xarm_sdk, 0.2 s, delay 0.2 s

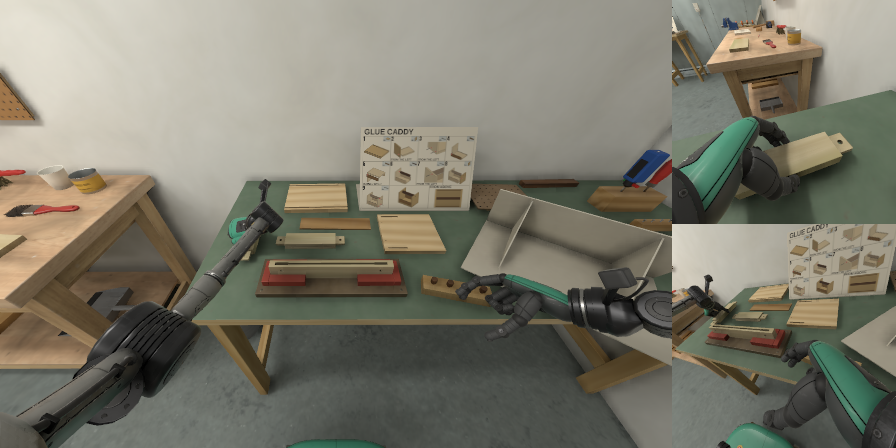R 333 -272 132, -15 74 -66, 99 9 -13, 78, tips 15 0 124, 23 94 125, 6 93 125, -10 41 66, -22 39 60. L 665 280 30, 53 2 -85, 4 -100 0, 45, tips 15 -17 124, 23 -77 126, 6 -77 125, -10 -41 58, -21 -40 53. Base. Head 0 39. Camera 103 0 559, 75 0 -66, 0 -100 0
right.set_servo_cartesian([333.3, -271.6, 132.2, -168.5, -48.0, 86.3])
right.set_gripper_position(691)
right.move_thumb(15.2, 0.3, 124.2)
right.move_index(23.4, 93.8, 124.9)
right.move_middle(6.3, 93.1, 125.3)
right.move_ring(-9.9, 40.6, 66.5)
right.move_little(-21.5, 38.7, 59.8)
left.set_servo_cartesian([664.5, 279.9, 30.4, -180.0, -32.1, 2.1])
left.set_gripper_position(400)
left.move_thumb(15.1, -16.5, 124.2)
left.move_index(23.4, -76.8, 125.6)
left.move_middle(6.3, -76.5, 125.1)
left.move_ring(-9.9, -40.6, 58.3)
left.move_little(-21.4, -40.0, 52.8)
base.move(0.0, 0.0, 0.0)
head.move(0.1, 39.0)

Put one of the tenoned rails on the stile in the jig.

right.set_servo_cartesian([332.8, -271.7, 132.5, -168.5, -48.0, 86.4])
right.set_gripper_position(692)
right.move_thumb(15.2, 0.2, 124.0)
right.move_index(23.4, 94.6, 125.0)
right.move_middle(6.1, 92.6, 125.1)
right.move_little(-21.1, 39.2, 59.4)
left.set_servo_cartesian([660.8, 297.6, 95.6, -179.6, -27.9, -6.6])
left.set_gripper_position(267)
left.move_thumb(16.2, -30.5, 122.1)
left.move_index(23.4, -69.4, 124.9)
left.move_middle(5.9, -70.2, 123.7)
left.move_ring(-9.9, -41.8, 55.8)
left.move_little(-21.3, -40.8, 51.8)
base.move(0.2, 0.0, 0.0)
head.move(0.2, 39.0)
